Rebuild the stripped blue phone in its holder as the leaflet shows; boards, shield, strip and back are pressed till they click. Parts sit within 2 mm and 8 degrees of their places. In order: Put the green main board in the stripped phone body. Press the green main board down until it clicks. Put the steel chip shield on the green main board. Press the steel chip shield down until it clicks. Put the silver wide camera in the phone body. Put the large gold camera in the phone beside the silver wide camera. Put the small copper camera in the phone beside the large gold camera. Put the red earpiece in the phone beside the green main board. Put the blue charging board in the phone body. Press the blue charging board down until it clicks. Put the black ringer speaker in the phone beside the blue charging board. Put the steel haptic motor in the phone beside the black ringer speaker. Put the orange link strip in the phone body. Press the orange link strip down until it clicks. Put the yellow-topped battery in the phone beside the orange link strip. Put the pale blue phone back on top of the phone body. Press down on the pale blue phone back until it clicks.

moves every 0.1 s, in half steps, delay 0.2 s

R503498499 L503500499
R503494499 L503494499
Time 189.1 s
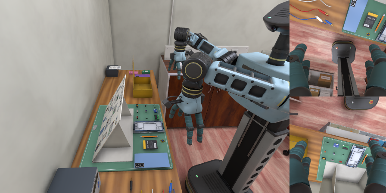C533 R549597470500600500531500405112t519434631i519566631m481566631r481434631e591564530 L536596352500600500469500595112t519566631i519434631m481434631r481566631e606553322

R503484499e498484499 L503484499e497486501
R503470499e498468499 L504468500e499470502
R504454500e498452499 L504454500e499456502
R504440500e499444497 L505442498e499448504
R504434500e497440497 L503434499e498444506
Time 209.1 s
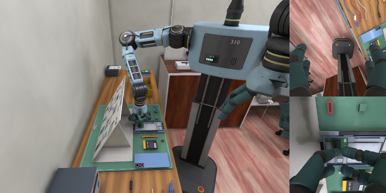C533 R495657426500600500600500506000t501497633i519513606m481512605r481487605e478555484 L566562323500600500411500546112t519566631i519434631m481434631r481566631e637520351

hold
Rm500501501r500500501
Rt503490503i500505508m500506509r500495509
Rt506470506i500521521m500522522r500479522
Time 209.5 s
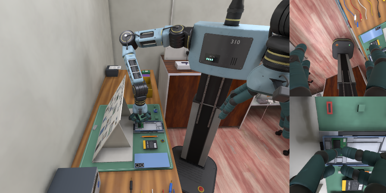C533 R495657426500600500600500506000t501500633i519513606m481512605r481487605e478555484 L566562323500600500411500546112t519566631i519434631m481434631r481566631e637519351

Rt513449503i500541525m500541525r500459525
Rt514447496i500546516m500546516r500454516
Rt510463493i500534506
Rt505481494i500519500m500518500r500481500
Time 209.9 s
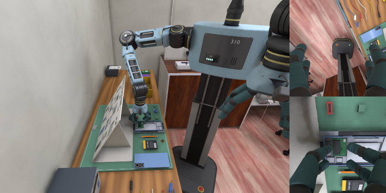C533 R495657426500600500600500506043t508472639i519531625m481531626r481469626e478555484 L566562323500600500411500546112t519566631i519434631m481434631r481566631e637519351

Rt502493497
hold
R504494501t501504500i500495500m500496500r500505500
R507472498t501505500i500495500
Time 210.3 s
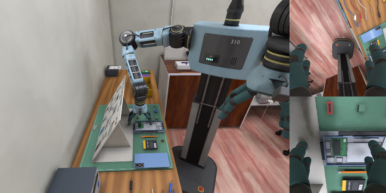C533 R495657426500600500600500506112t518435632i519566631m481565631r481434632e478555484 L566562323500600500411500546112t519566631i519434631m481434631r481566631e637519351

R510444495
R515412495t500504499i500496499m500496499r500503499
R517390494t500504500i500496500m500496500r500503500
R517378494t500504500i500496500m500496500r500504500
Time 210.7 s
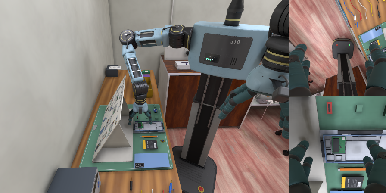C533 R496653425500600500600500506106t519439631i519562631m481561632r481439632e478554486 L566562323500600500411500546112t519566631i519434631m481434631r481566631e637519351

R516372491t500505500i500495500m500495500r500504500
R512370490r500504500
R510368489t500504500i500496500m500496500r500504500
R504368489t500505500i500496500m500496500r500504500
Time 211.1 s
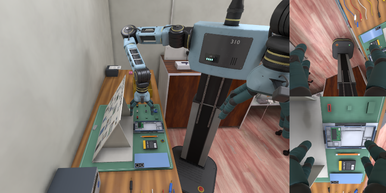C533 R498634424500600500600500506096t519444631i519557631m481557631r481443632e480548492 L566562323500600500411500546112t519566631i519434631m481434631r481566631e637520351

R498370489t500505500i500496500m500496500
R487370489494500498500t500505500i500496500m500496500r500504500
R475374487490502498500t500505500i500496500m500496500
R456382486485502499500t500505500i500495500m500496500r500504500
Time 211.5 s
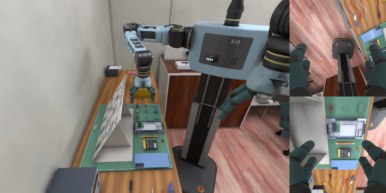C533 R498611422500600500600500506086t519450631i519552631m481552631r481447632e481545496 L566562323500600500411500546112t519566631i519434631m481434631r481566631e637520351

R436396483485502499500t500505500i500495500m500496500r500504500e503498510
R411420480485502499500t500505500i500495500m500496500e500502504
R393448478485504499500t500505500i500495500m500496500r500504500e498502499
R382482480485504501500t500505500i500495500m500495500r500504500e496500499
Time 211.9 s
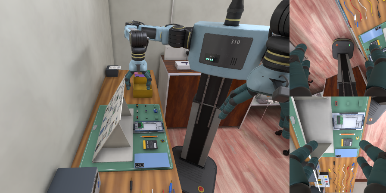C533 R492591420500600493600500505075t519456631i519547631m481547631r481451632e483543499 L567562323500600500411500546112t519566631i519434631m481434631r481566631e637520351

R379512481485504501500t500505500i500495500m500495500e498502499
R382538484485504501500t500505500i500495500m500495500r500504500e497504497
R386556486484504503500t500505500i500495500m500495500r500504500
R396574487484504503500t500505500i500495500m500495500r500504500
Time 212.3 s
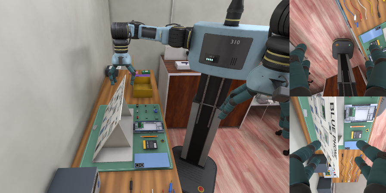C533 R472586416501599485600499503063t519462631i519542631m481542631r481455631e483543500 L566562323500600500411500546112t519566631i519434631m481434631r481566631e637520351

R406588489484504503500t500505500i500495500m500495500r500504500
R416598490484504503500t500505500i500495500m500495500r500504500
R424604493484504503500t500505500i500495500m500495500r500504500
R432610494484504503500t500505500i500495500m500495500r500505500
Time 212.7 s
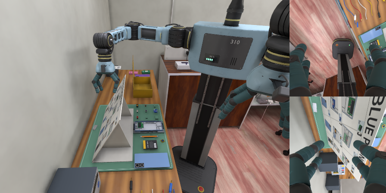C533 R456595414501597477600499501053t519467631i519537631m481538631r481459631e483544498 L566562323500600500411500546112t519566631i519434631m481434631r481566631e637520351

R437614496484504503500t500505500i500495500m500495500r500505500
R444618496484506503500t500505500i500495500m500495500r500505500
R449620498484506503500t500505500i500495500m500495500r500505500
R454620498484504503500t500505500i500495500m500495500r500505500
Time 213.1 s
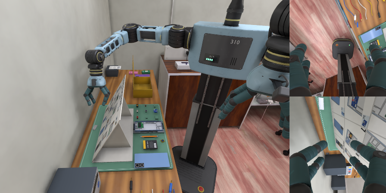C533 R441616412501595468600499499040t519474631i519531631m481532631r481464632e481546494 L566562323500600500411500546112t519566631i519434631m481434631r481566631e637520351

R460614500486504503500t500505500i500494500m500494500r500505500
R466600500t500505500i500494500m500494500r500506500e489536438
R474584501t500505500i500494500m500494500r500506500e494532442
R485552501t500505500i500494500m500494500r500506500
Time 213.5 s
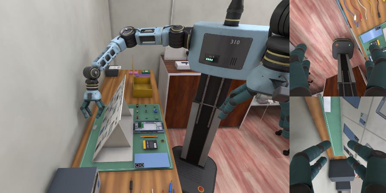C533 R433636411500591459600499497028t519481631i519525631m481526631r481470632e478551486 L566562323500600500411500546112t519566631i519434631m481434631r481566631e637520351

R493526502t500505500i500494500m500494500r500506500
Rt500505500i500494500m500494500r500506500
Rt500505500i500494500m500494500r500506500
Rt500505500i500494500m500494500r500506500
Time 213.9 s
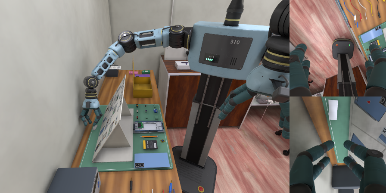C533 R429647411499591458600500497015t519487631i519518631m481519631r481477632e477555479 L566562323500600500411500546112t519566631i519434631m481434631r481566631e637520351

Rt500505500i500494500m500494500r500506500
Rt500505500i500494500m500494500r500506500
R502508501t500503500i500494500m500494500r500506500
R500526500i500495500m500494500r500506500
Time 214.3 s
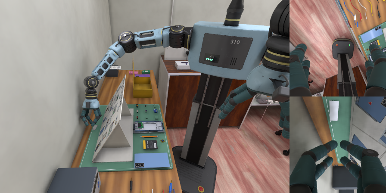C533 R429647412498591458600500496002t519493631i519511631m481512631r481483632e477555479 L566562323500600500411500546112t519566631i519434631m481434631r481566631e637520351

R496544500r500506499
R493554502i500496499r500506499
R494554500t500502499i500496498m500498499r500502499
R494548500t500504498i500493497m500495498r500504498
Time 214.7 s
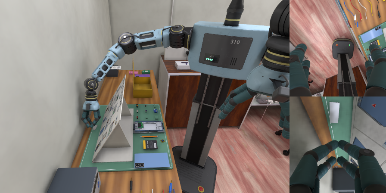C533 R428651411499591458600500496000t519494632i519508632m481506631r481490631e477557476 L566562323500600500411500546112t519566631i519434631m481434631r481566631e637520351

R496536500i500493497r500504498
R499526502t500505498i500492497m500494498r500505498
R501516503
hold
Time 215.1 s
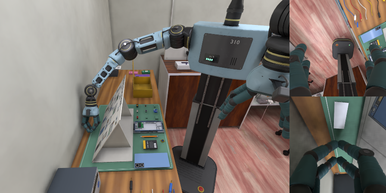C533 R427660411499591458600500496000t519495632i519507632m481505631r481492631e478564470 L566562323500600500411500546112t519566631i519434631m481434631r481566631e637520351

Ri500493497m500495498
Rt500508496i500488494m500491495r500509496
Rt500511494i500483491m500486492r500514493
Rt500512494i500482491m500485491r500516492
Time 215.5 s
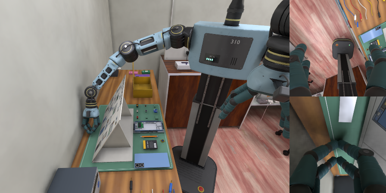C533 R427662411498591458600500496000t519495632i519506632m481504631r481492631e479566468 L567562323500600500411500546112t519566631i519434631m481434631r481566631e637519351

R503500503m500485491
R507498515500504500500i500482491m500485492
R511498528500506500500
R515498540500508500500
R518500543500506500500
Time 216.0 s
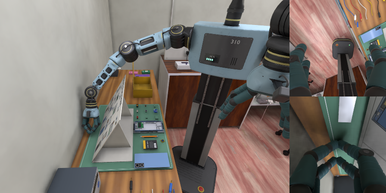C533 R427662411498591458600500496000t519496631i519506631m481503630r481492631e479566469 L566562323500600500411500546112t519566631i519434631m481434631r481566631e637520351

R515500540500504500500
R512500532m500486492
R507500526500498500500t500504498i500492496m500495497r500506497
R504500525500494500500t500502498i500495497m500498498r500503498
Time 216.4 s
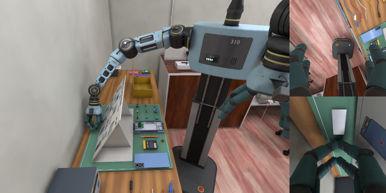C533 R429662418497591458600500492000t519495631i519506631m481503631r481492631e478562476 L566562323500600500411500546112t519566631i519434631m481434631r481566631e637519351

R505500527500490500500
R505500534500488500500t500505498i500492497m500494497r500506498
R504500540500486500500t500509496i500486494m500488494r500512495
R504500542500484500500t500512495i500483491m500485492r500515493
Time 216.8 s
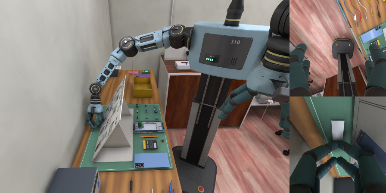C533 R430662421498591458600500494000t519494631i519506631m481505630r481492630e478562478 L566562323500600500411500546112t519566631i519434631m481434631r481566631e637520351

R502500541500486500500m500485492
R501498539
R500498534
R501500526502498501500t500512495i500483492m500485493r500515493
